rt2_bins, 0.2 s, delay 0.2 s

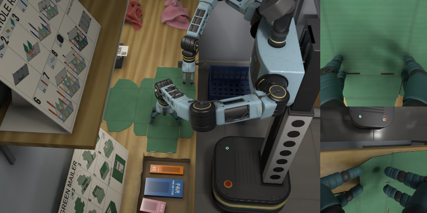R 390 -138 809, 0 24 -97, -1 97 24, 35, tips 19 -27 111, 19 25 109, -19 25 109, -19 -27 111. L 484 101 814, 0 0 -100, -100 0 0, 112, tips 18 67 131, 19 -66 131, -19 -66 131, -19 66 131. Base. Camera 372 1148 2235, 8 -62 -78, -100 -9 -3

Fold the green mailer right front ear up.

0 128 135 137 123 128 129 201 128 127 129 128 129 129 128 129 129 128 127 129 128 128 128 128 128 128 22 128 128 128 128 128 128 128 128 128 128 128 128 128 128 128
